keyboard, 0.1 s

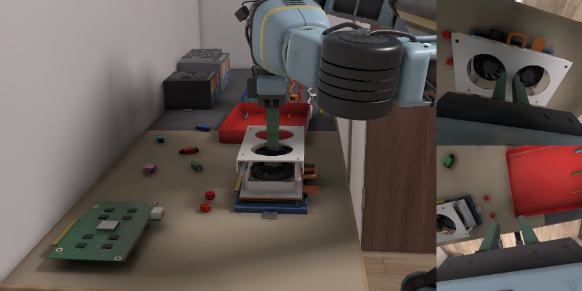R 126 242 1234, 0 100 0, 15 0 99, 39. L 88 310 991, 0 100 0, -14 0 -99, 13. Base. Camera 409, -1 31 95, 100 4 0

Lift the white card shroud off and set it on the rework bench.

L> r9 x5
